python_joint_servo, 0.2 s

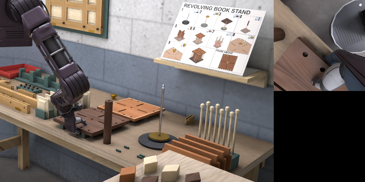R joints 28 32 -97 101 -8 -58 -99, 351 -41 35, 87 34 -36, -34 -14 -93, 12, tips 13 28 104, 17 52 104, 4 52 105, -10 53 102, -23 60 91. Torso joints 788. Base. Camera -316 -1619 696, 49 83 -27, 87 -49 6
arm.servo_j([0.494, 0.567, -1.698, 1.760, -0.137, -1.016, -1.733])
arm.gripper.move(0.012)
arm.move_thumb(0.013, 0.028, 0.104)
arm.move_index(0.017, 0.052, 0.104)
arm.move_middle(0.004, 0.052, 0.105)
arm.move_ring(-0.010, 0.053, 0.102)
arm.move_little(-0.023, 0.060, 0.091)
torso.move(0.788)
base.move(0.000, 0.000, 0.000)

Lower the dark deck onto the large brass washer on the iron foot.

arm.servo_j([0.452, 0.585, -1.685, 1.765, -0.273, -0.990, -1.671])
arm.gripper.move(0.000)
arm.move_thumb(0.016, 0.054, 0.092)
arm.move_index(0.017, 0.043, 0.100)
arm.move_middle(0.004, 0.042, 0.101)
arm.move_ring(-0.010, 0.048, 0.101)
arm.move_little(-0.023, 0.058, 0.091)
